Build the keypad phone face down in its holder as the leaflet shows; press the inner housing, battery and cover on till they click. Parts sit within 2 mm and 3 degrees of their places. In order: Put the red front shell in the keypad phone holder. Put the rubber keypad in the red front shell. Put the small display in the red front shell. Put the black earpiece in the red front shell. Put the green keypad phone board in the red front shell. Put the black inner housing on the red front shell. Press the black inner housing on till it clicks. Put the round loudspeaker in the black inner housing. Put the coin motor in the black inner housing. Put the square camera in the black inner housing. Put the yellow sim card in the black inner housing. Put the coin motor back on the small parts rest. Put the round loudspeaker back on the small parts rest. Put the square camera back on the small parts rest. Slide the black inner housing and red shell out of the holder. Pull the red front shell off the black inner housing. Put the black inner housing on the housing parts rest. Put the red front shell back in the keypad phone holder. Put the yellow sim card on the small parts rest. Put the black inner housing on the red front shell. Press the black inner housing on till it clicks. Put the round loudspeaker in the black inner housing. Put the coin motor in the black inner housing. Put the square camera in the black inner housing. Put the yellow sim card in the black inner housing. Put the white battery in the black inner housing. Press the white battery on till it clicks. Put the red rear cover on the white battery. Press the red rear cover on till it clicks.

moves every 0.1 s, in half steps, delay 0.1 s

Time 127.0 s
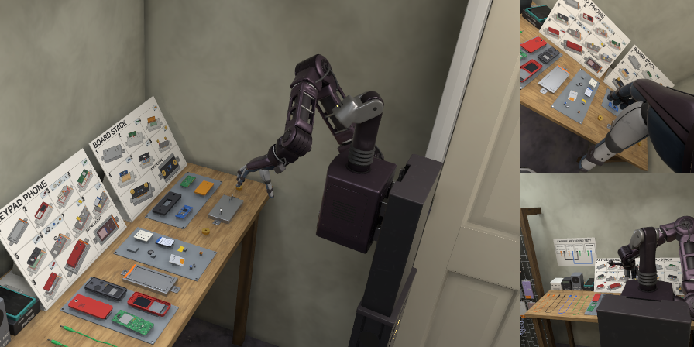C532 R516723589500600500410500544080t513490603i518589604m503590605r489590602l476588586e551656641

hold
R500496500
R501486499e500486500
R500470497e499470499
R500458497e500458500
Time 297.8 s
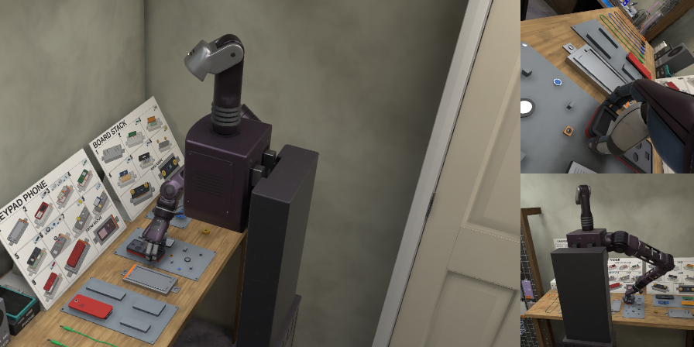C532 R446801605497600499464498407044t513511604i520568605m505568605r492536547l482535543e495712649

R499500499
hold
Rt502523496i499488499m499489498
Rt501518497i499491499m500492498
Rt500506500i500497500m500497500
Rt500499500i500501500m500501500
Rt500497500i500503500m500503500
Rt500496500i500505500m500505500
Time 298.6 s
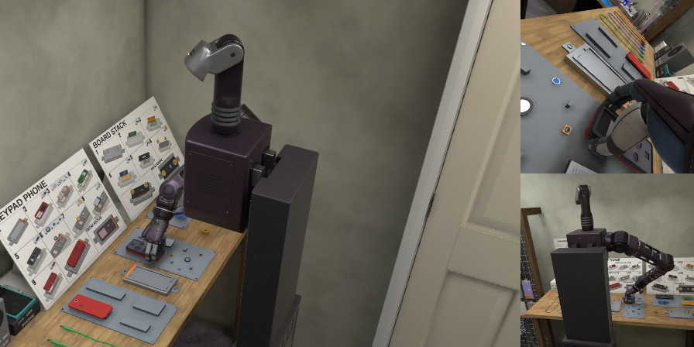C532 R446801605497600499464498407049t513508605i520570605m505570606r492536547l482535543e495712649

Rt500493500i500508500m500507500r500499504l500500502
Rt500496500i500503500m500503500r500499503l500499503
Rt500499500r500498506l500498505
Rr500500503l500499503
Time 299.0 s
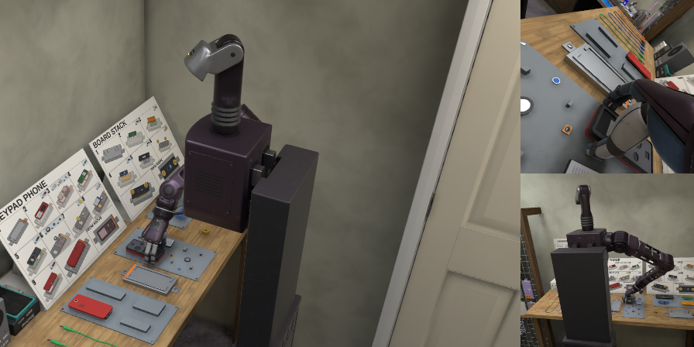C532 R446801605497600499464498407059t512503605i520575605m505575606r492535550l482534545e495712649

Rr500500503l500500502
Rr500500502l501500501
Rl501500501
Rl500500501
Rr500500501l500500502
R494498500
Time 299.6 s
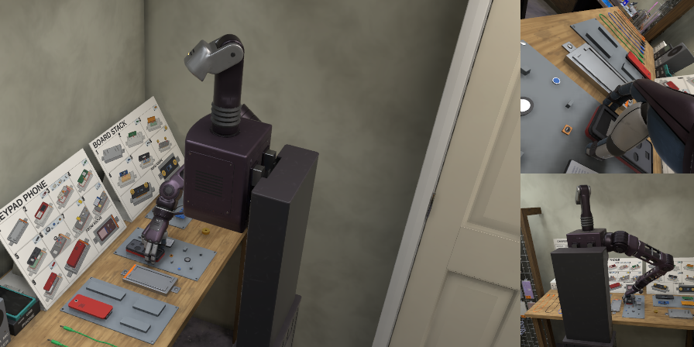C532 R446801605497600499464498407058t512504605i520574605m505574606r492534554l482533549e495712649

R487496504r500499501
R486496503
R487498501501498499500
Re490494501
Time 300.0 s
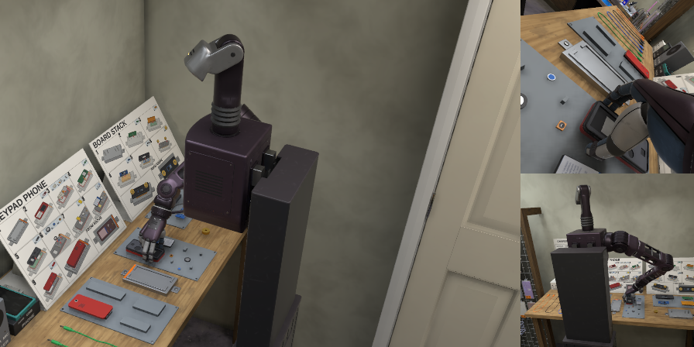C532 R443801606498600499464498407058t512504605i520574605m505574606r492533555l482533550e494712648

hold
hold
hold
Rt500505500i500495500m500495500
hold
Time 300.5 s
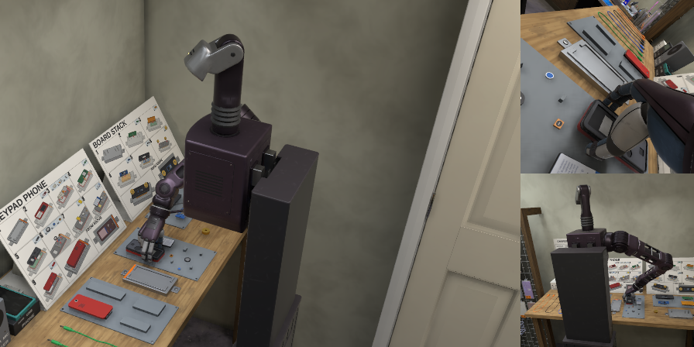C532 R443801606498600499464499407055t512505605i520573605m505573606r492533555l482533550e493712648

Ri500495500m500495500
Rt500504500i500495500m500495500
Rt500504500i500495500m500494500
Rt501508500i499497500m500496499
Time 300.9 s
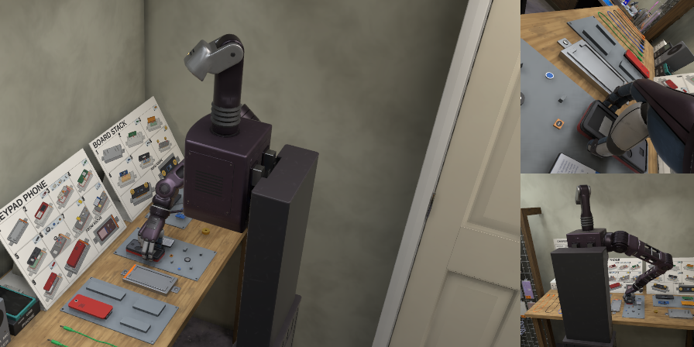C532 R443801606498600499464499407047t512508605i520568605m505568606r492533555l482533550e493712648

Rt502527495i498489498m500489496r500500498l500500498
Rt504542486i498480496m500481493
Rt505546482i498477494m499478492r500500497l501500498
Rt505546481i498475493m499475491l501501498
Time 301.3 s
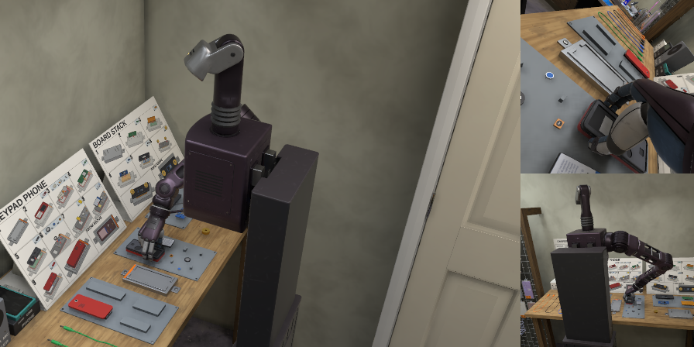C532 R443801606498600499464499407043t513511605i520567605m506567605r492533554l482533549e493712648

Ri498474493r500500498
Rr500500498l500500498
Rr500500498l500500498
hold
Rr500500498l500500498
R500504497
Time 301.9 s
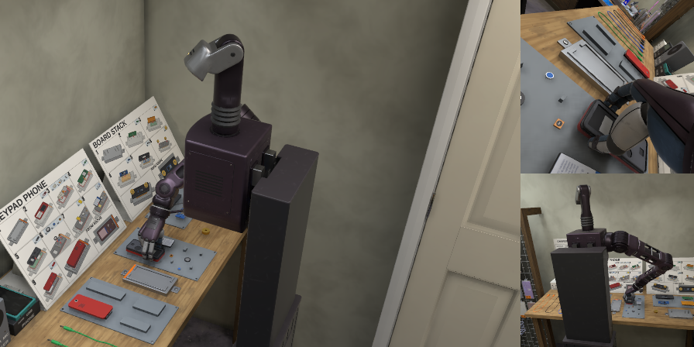C532 R443801606498600499464499407043t513511605i520567605m505567605r492533550l482534545e493712648

R500508497
R499508499m499476492r500501499l500501499
R500510500
R501512499
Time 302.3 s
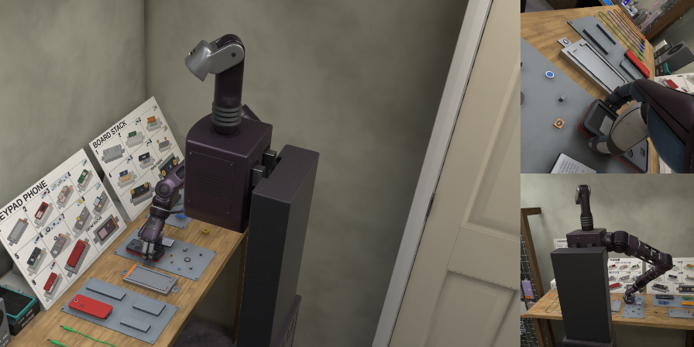C532 R443801606498600499464499407043t513511605i520567605m505567605r492534548l482534544e493712648

hold
R499504499t504546481i498475494r499501499l500501499
hold
hold
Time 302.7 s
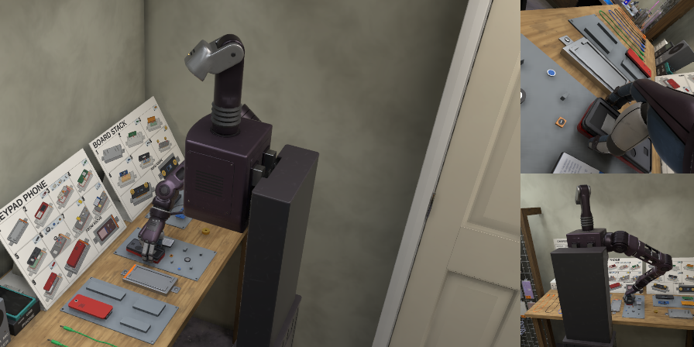C532 R443803606498600500464499407043t513511605i521567605m505567605r491535547l482535543e493713648

R499502499
R499498499
hold
hold
hold
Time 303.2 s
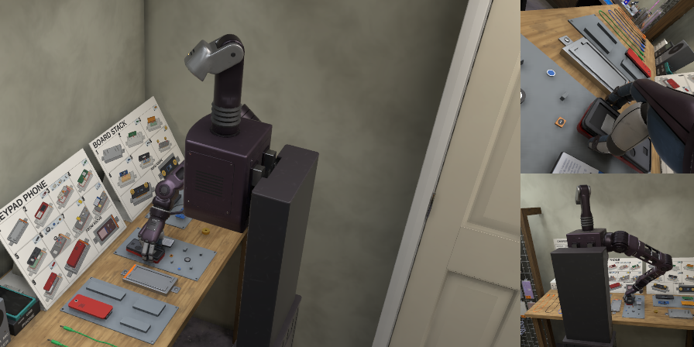C532 R443802606498600500464499407043t513511605i521567605m505567605r491535547l482536543e493713648

R500498497t503542484i497477494m500478493r500501499
R500496497t503539486i497479495m500480494
Rt502537488i498480496m500481495r500501500
R499496499t502536489i498481496m499482495
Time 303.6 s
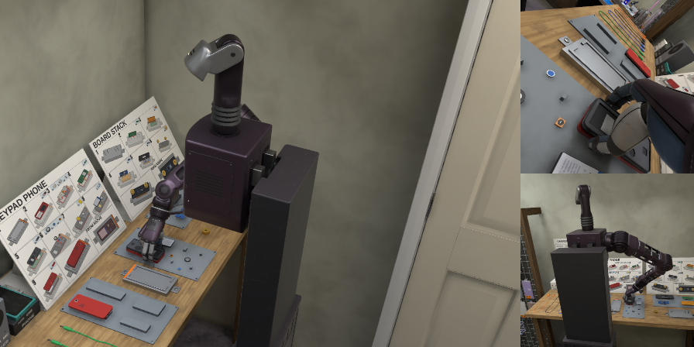C532 R443802606498600499464499407043t512511605i520567605m505567605r491536547l482536543e493712648

R500496497t502535490i498482497
R500496497t502534490m499483495
R500496497t503533491i499483497m500483496
R499496499
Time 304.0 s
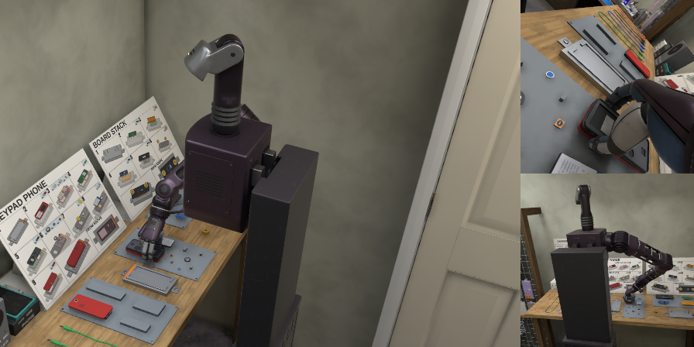C532 R443801606498600499464499407044t512511604i519567606m505567605r491536547l482536543e493712648

R499494499
Rt502532491
R500494497m499483495
R500494497t503532492
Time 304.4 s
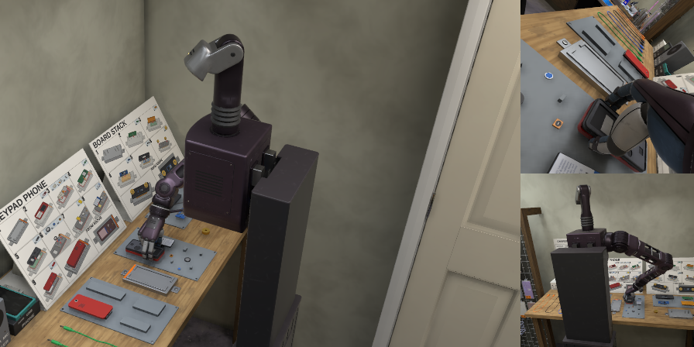C532 R443800606498600499464499407044t512511604i520567606m506567606r491536547l482536543e493711649

R500492497
hold
R501496499
hold
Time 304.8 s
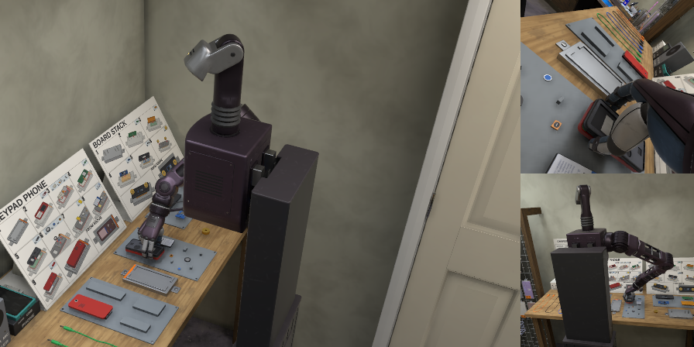C532 R443799606498600499464499407044t512510604i520567605m505567606r491536547l482536543e493711649

hold
hold
R500490497
R501480493
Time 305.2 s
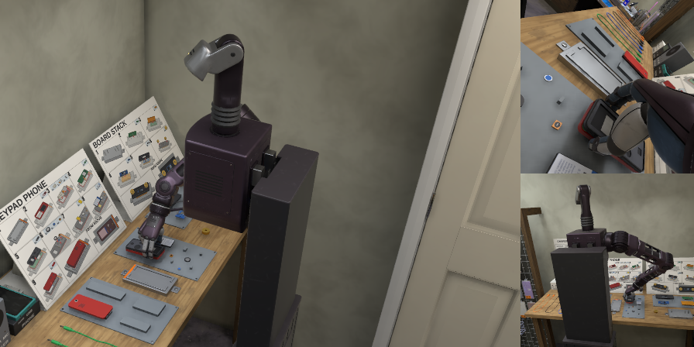C532 R443798606498600499464499407044t512510604i520567605m505567606r491536547l482536543e493710649

R504478476500500503500
R509482458
R512488441
R516494431501500501500
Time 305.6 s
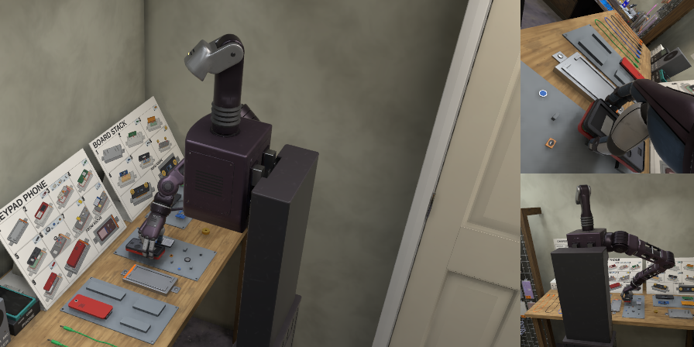C532 R445795598497600499464498407044t512510604i520567605m505567606r491536547l482536543e493709650

R516498425
R518500424
R519500425500500503500
R518498427
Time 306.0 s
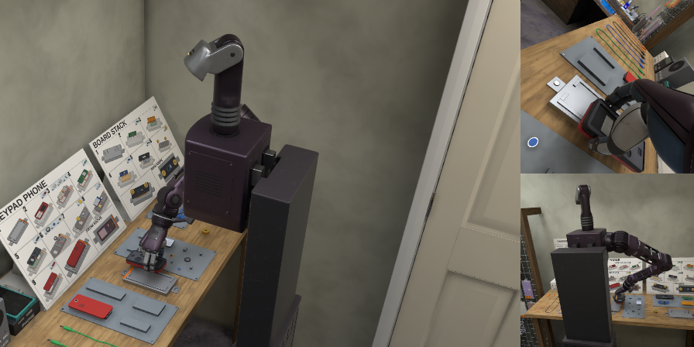C532 R448795585496600500464499407044t512510604i520567605m505567606r491536547l482536543e492713648

R516498425500500503500
R516500425500500503500t504532492i498484497m499484496
R516500428
R518498427500500503500
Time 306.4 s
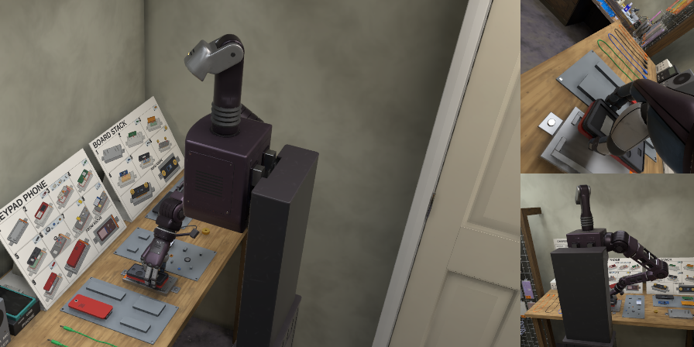C532 R452795567494600500464498407044t513510605i520567605m505567606r491536547l482536543e495725639

R518500427
R516502431
R513510439501500501500
R510516453
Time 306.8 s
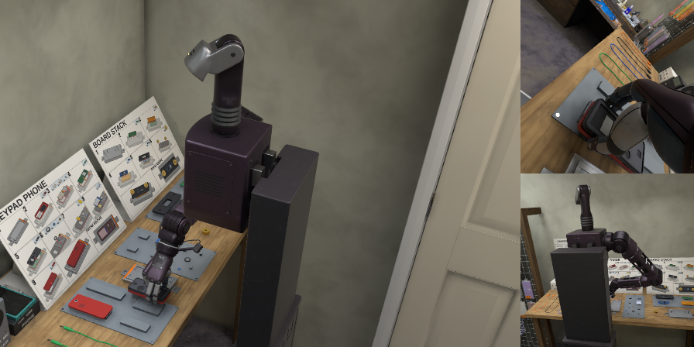C532 R455795554493600500464498407044t513510605i519567605m504567606r491536547l482536543e496732632

R504520473
R501518490
R501512499
hold
